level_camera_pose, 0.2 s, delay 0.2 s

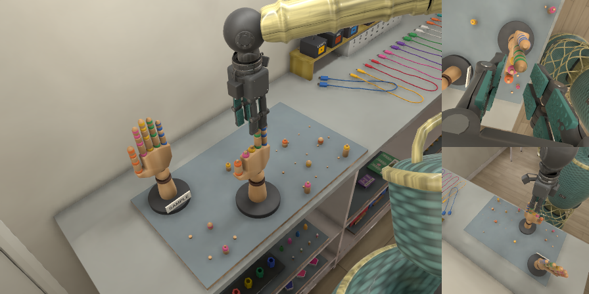R 14 557 671, 0 100 0, 64 0 -76, 36. Camera 892, -7 69 72, 99 11 0
R504639418500600500564500424036

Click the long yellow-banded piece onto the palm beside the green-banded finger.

R507636421
